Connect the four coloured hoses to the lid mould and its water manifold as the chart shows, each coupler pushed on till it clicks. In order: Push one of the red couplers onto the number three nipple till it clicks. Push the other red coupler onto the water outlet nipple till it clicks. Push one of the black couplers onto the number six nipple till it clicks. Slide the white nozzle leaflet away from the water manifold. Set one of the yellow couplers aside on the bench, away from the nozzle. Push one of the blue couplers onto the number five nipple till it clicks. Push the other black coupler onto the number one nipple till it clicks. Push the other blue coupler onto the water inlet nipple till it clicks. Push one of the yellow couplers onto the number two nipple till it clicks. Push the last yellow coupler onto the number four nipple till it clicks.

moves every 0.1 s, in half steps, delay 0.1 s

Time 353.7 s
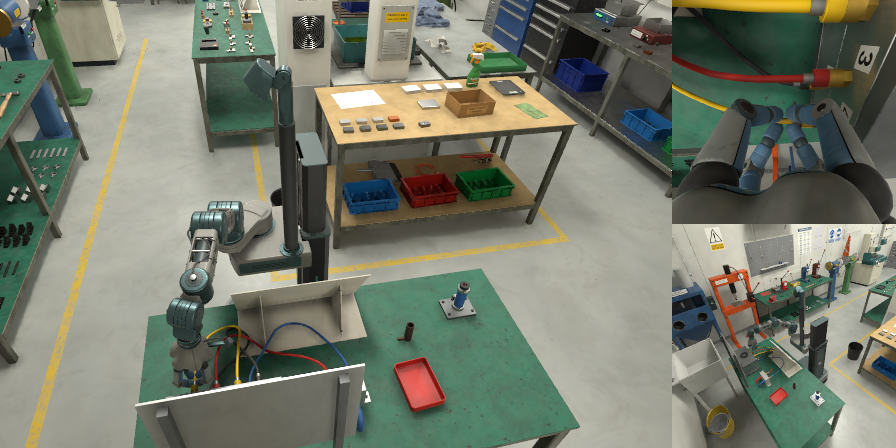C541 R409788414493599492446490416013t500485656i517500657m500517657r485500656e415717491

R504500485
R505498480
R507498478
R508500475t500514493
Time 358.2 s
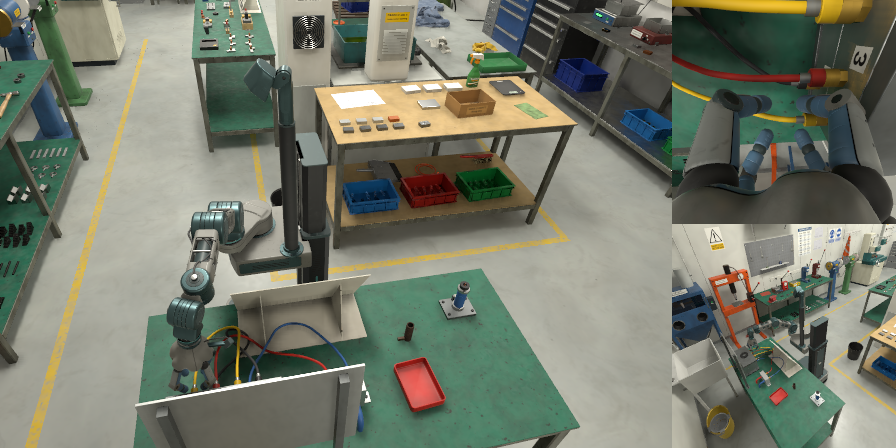C541 R409787414493599491447489416051t500465658i535500658m500535658r465500657e415717491

R495464532
R495450540498500499500
R491438549491500498500
R488432561487500497500
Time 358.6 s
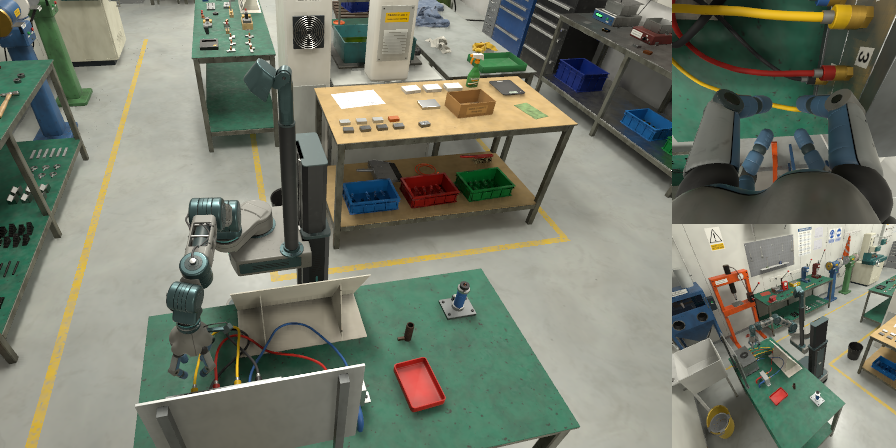C541 R409779421493599489447487416050t500466658i535500658m500535658r465500657e413709498

R486432569483500496500
R485440574478498495500
R486450569481498496500
R488460559483500496500
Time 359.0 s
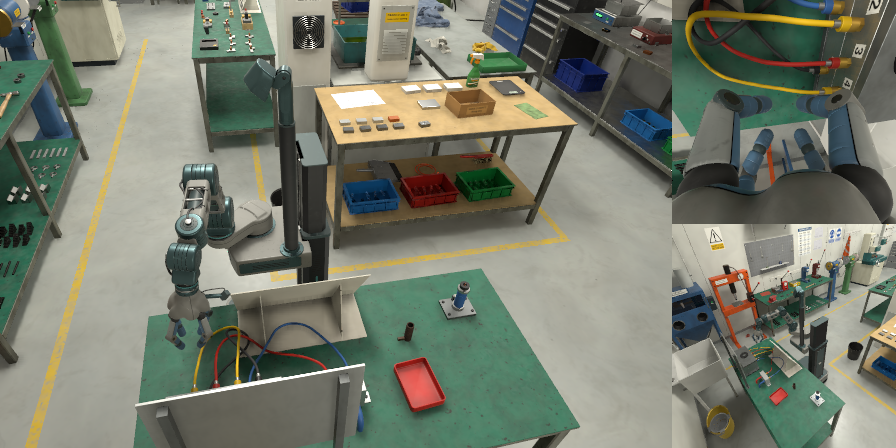C541 R406766435495597474447476419050t500466658i535500658m500534658r465500657e406695520

R493474539489500497500
R494484524493498498500
R497492511
hold
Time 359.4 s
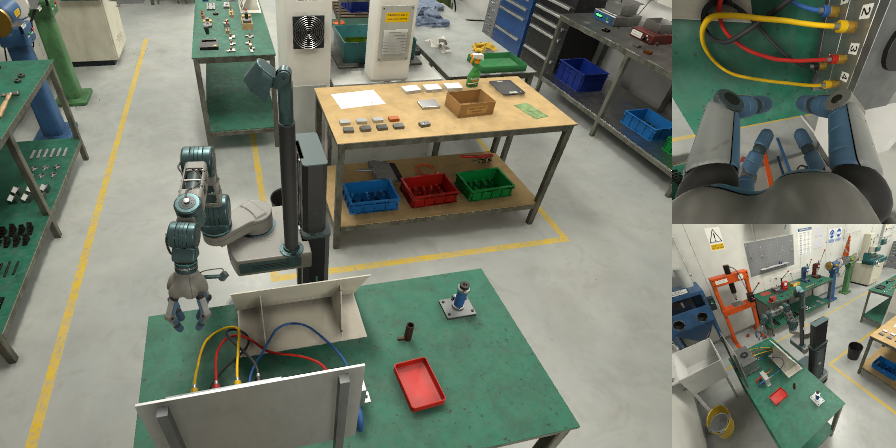C541 R404760442497594466447470421050t500466658i535500658m500534658r465500657e401690535

hold
hold
hold
hold
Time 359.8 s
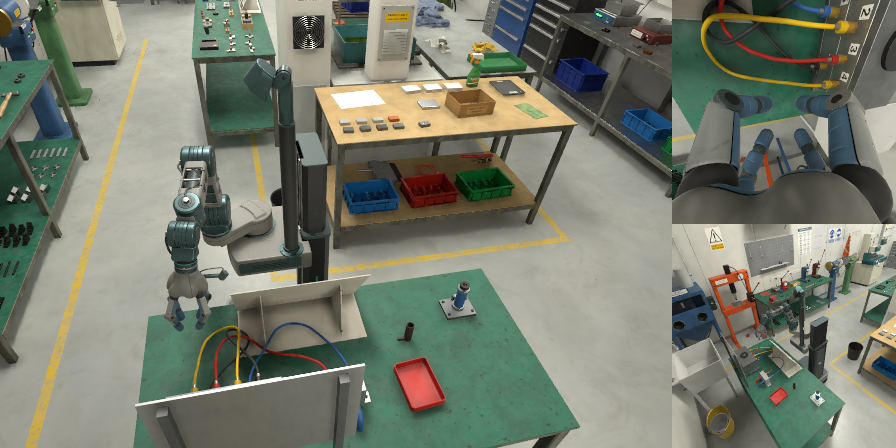C541 R404760443497594467447470421050t500466658i535500658m500534658r465500657e401690536

hold
hold
hold
hold
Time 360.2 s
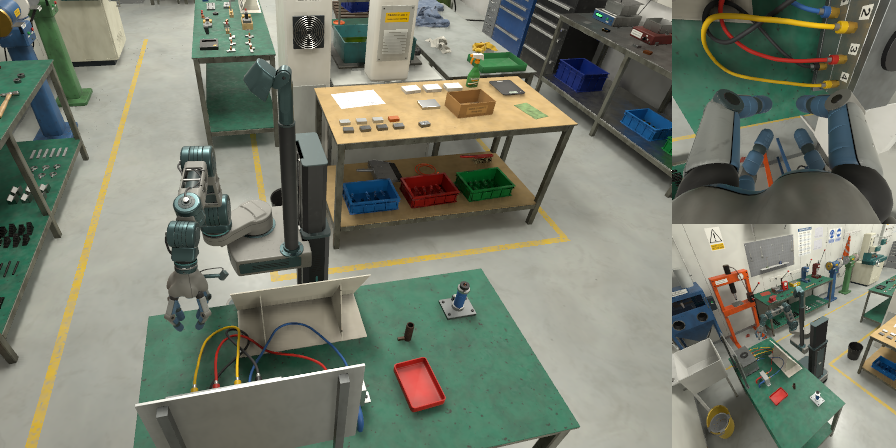C541 R404760443497594467447470421050t500466658i535500658m500534658r465500657e401690536

hold
hold
hold
hold
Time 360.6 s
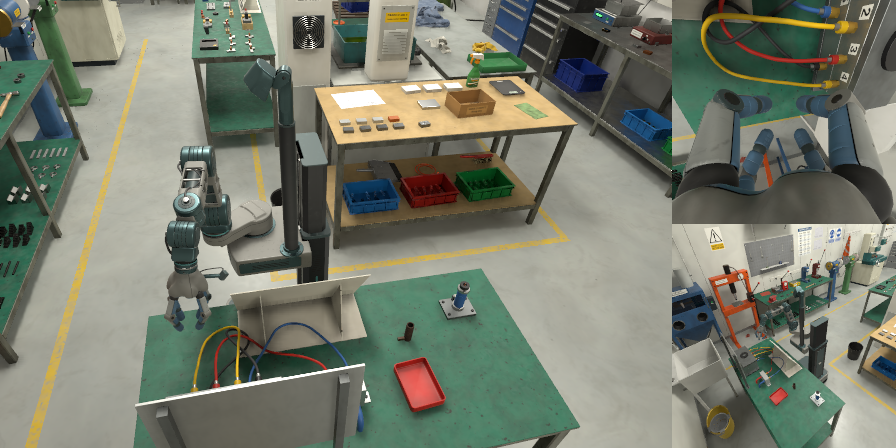C541 R404760443497594467447470421050t500466658i535500658m500534658r465500657e401690536

done
